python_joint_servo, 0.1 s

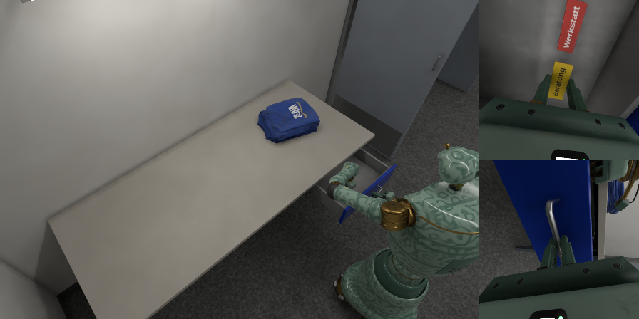R joints 50 25 -110 102 -17 -79 37, 414 -17 715, 83 37 -41, 38 18 91, 10. L joints 70 24 -93 74 91 -82 13, 509 138 696, -1 0 -100, -91 -41 1, 31. Torso joints 286. Base. Camera -384 996 2342, 62 -15 -77, -26 -96 -3
right.servo_j([0.865, 0.443, -1.925, 1.777, -0.305, -1.379, 0.643])
right.gripper.move(0.010)
left.servo_j([1.230, 0.412, -1.631, 1.292, 1.595, -1.435, 0.226])
left.gripper.move(0.031)
torso.move(0.286)
base.move(0.000, 0.000, 0.000)

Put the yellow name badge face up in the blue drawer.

right.servo_j([0.864, 0.442, -1.927, 1.778, -0.307, -1.376, 0.645])
right.gripper.move(0.000)
left.servo_j([1.198, 0.390, -1.629, 1.237, 1.564, -1.396, 0.189])
left.gripper.move(0.027)
